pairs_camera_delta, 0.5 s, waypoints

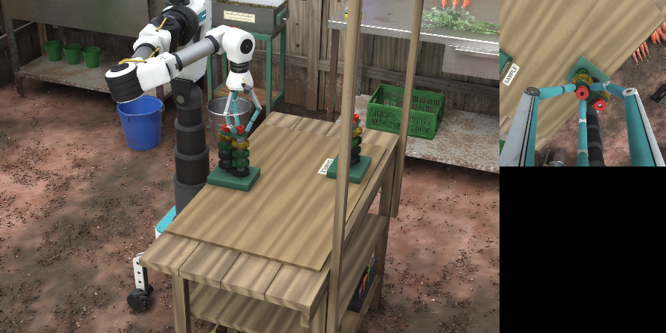R -31 -126 2335, 0 86 51, -97 -11 19, 33, tips 0 -23 200, 20 12 200, -20 11 199. Base. Camera 1290, 0 -86 -51

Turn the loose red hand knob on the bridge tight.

position x=+0 y=+2 z=+1 rotation rx=+0.0 ry=-29.4 rz=-17.3 grip=-1 thumb thumb_x=+0 thumb_y=+0 thumb_z=+0 index index_x=+1 index_y=+0 index_z=+0 middle middle_x=+0 middle_y=+0 middle_z=+0 | base forward=+0 left=+0 turn_left=+0.0
